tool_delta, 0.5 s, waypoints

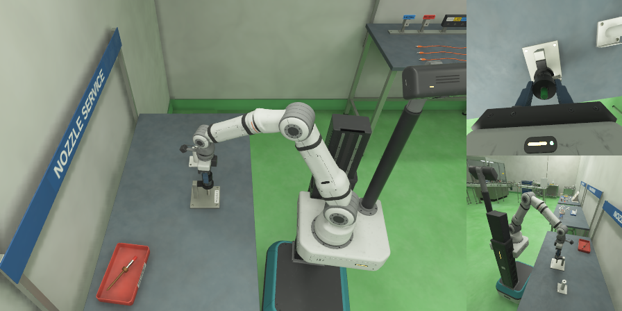R -105 1092 935, 0 100 0, 10 0 100, 43. Base. Camera 1244, 0 72 69, 100 0 0

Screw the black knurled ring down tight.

R499500500500499504515 B500500500
